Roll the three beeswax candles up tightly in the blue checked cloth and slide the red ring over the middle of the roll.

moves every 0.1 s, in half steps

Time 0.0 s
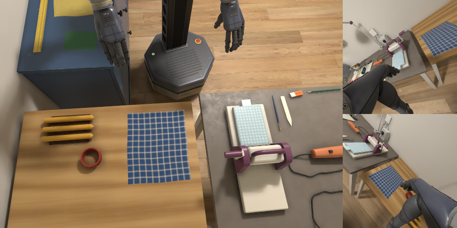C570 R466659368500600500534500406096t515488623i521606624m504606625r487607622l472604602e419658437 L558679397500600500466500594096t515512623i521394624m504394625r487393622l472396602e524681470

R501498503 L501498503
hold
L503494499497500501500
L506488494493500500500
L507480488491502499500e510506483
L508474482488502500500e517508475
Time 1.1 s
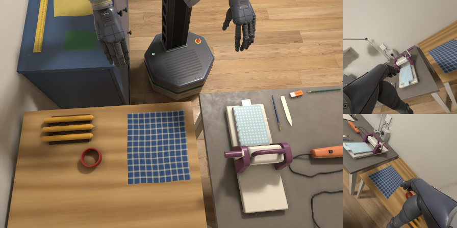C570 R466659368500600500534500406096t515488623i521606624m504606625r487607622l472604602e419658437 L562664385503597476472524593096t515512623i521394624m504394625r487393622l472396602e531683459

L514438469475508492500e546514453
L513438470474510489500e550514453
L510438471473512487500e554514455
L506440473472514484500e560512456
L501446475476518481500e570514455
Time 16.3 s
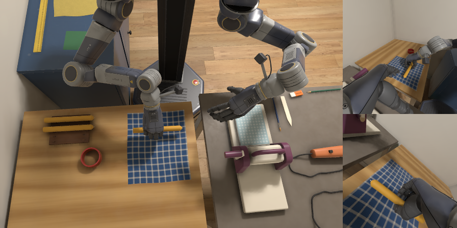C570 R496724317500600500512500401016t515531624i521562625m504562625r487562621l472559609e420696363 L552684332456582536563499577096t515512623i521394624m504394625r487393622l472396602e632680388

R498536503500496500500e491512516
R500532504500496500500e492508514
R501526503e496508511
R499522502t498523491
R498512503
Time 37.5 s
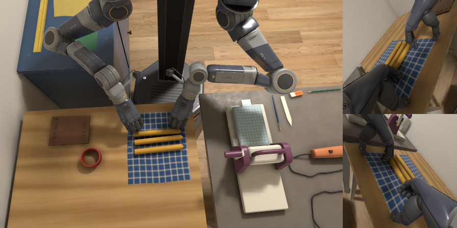C570 R471732330500600499558499418054t515512624i521581625m504580625r488582622l472584610e396695400 L516732334500600500546501589053t515487624i521419625m504419625r488418622l472416609e607682350

R500508500i500495500m500496500r500495500l500496500 L500508500t500495500i500505500m500504500r500505500
R504506498m500495500r500495500 L499506497m500505500r500505500l500504500
R504506498t500505500i500495500m500496500r500495500l500497500 L499506497i500505500m500505500r500505500l500504500
R504506498t500505500i500495500m500496500r500495500l500497500 L499504497t500496500i500505500m500505500r500505500l500504500
R504504498i500495500m500496500r500495500l500497500 L499504497t501496500i500505500m500505500r500505500l500504500
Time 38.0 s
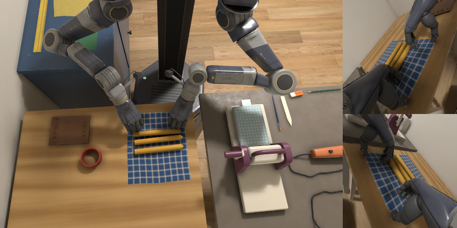C570 R472732329500600500558500418045t515515624i521575625m504574625r488574622l472578610e396695399 L515732333500600500546501589043t515483624i521425625m504425625r488427622l472423609e607682350

R504504498t500505500i500495500m500496500r500495500l500496500 L498504496t500496500i500505500m500505500r500505500l500504500
R504506498t500504500i500495500m500496500r500495500 L499504495t500496500i500505500m500505500r500505500l500505500
R504506498t500505500i500495500m500496500r500495500l500496500 L500504496t500496500i500505500m500505500r500505500l500505500
R503506495i500495500m500496500r500495500l500496500 L499504497t500496500i500505500m500505500r500505500l500505500
R503506495t500505500i501495500m500496500r500495500l500496500 L498504496t500495500i500505500m500505500r500505500l500505500
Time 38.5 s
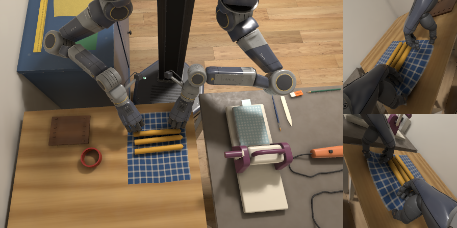C570 R473732328500600500558500418036t515518624i521569625m504569625r488567622l472573610e397695397 L515732332500600500546500589033t515479624i521430625m504432625r488433622l472430609e606682349

R504506498t500505500i500495500m500496500r500495500l500495500 L498504496t500495500i500505500m500505500r500505500l500505500
R504506498t500505500i500495500m500496500r500495500l500495500 L498506496t500495500i500505500m500505500r500505500l500505500
R505506496t500506500i500495500m500496500r500495500l500494500 L498506496t500495500i500505500m500505500r500505500l500506500
R505506496t501506500i500495500m500496500r500495500l500494500 L498504496t501494500i500505500m500505500r500505500l500506500
R505506496t501506500i500495500m500496500r500495500l501494500 L499506495t501494500i500505500m500505500r500505500l500506500
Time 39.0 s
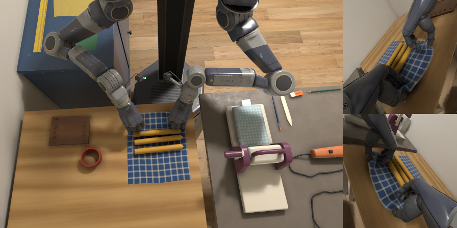C570 R474732327500600500558500418025t514522625i521563625m504563625r488559622l472565610e397696395 L514732330500600500546500589020t515474625i521437626m504440625r488441622l472438609e605682348

R504506498t501507500i500495500m500496500r500495500l501494500 L499506495t500494500i500506500m500505500r500505500l500506500
R504506498t500507500i500495500m500496500r500495500l500494500 L498504496t500493500i500506500m500505500r500505500l500506500
R503506495t500508500i500494500m500496501r500495500l500494500 L498504496t500493500i500506500m500505500r500505500l501506500
R503506495t500508499i500494499m500496500r500495500l500494500 L499504495t500493500i500506500m500505500r500505500l501506500
R505506496t500509499i500494500m500495500r500495500l500494500 Lt500492500i500506500m500505500r500506500l501506500
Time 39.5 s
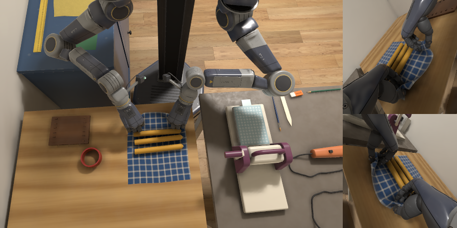C570 R475732325500600500558500418011t515529625i521554625m504556625r488550622l472555610e398695393 L513732329500600500546500589004t515466625i521446626m504448625r488450622l472448610e605681348

Rt500509500i500494500m500494500r500496500l500494499 L499504497t500492499i500507499m500505500
R503504499t501507500i500495500m500495500l500495499 Lt500491499i500507498m500505500
Rt501507500i500495499m500495500 Lt501491499
R500506500t501509499m500495500
Rt500509499 Lt502487496i499506498m500503498
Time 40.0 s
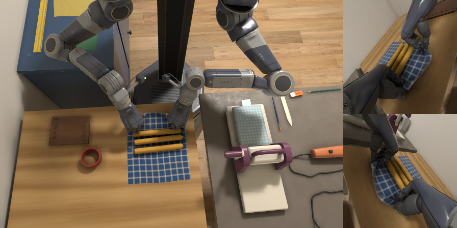C570 R475732325500600500558500418000t515535626i521548625m504549626r488547622l472549609e398696392 L513732328500600500546500589000t514462626i521449626m504452626r488453622l473451610e604681348

Rt501509498i500498499m500498499 L502506501t502479492i499511496m500506497
Rt501518494i499493497m500496497 Lt503473489i498515494m501508496
Rt503526490i499489495m501494496
Rt503529489i498488495m501493497
hold
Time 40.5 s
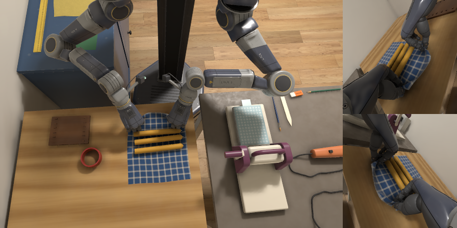C570 R475732325500600500558500418000t515536626i523546624m505547625r488547622l472549609e398696392 L513732328500600500546500589000t513461626i519449626m504453626r488453622l473452610e605681348

Rm500494497
hold
hold
R502496501502502501500 L503496499503500499500
R503484499503502502500 L502482497506498497500
